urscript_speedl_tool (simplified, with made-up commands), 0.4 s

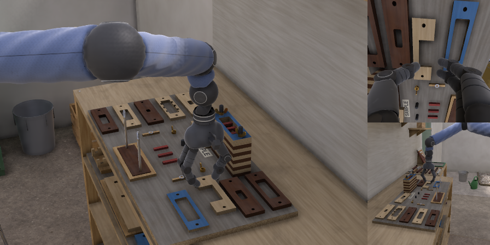R 33 946 1460, 0 100 1, -94 0 -35, 41, tips 0 -33 177, 15 31 178, -15 31 178. Base. Camera 1025, -1 47 88, 100 3 0

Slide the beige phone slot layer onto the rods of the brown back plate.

speedl(in_tool([-0.053, -0.020, 0.002, 0.01, 0.01, 0.00]), a=5)
rq_move(186)
set_thumb([0.000, 0.000, 0.000])
set_index([0.000, 0.000, 0.000])
set_middle([0.000, 0.000, 0.000])
set_base([0.000, 0.000, 0.000])
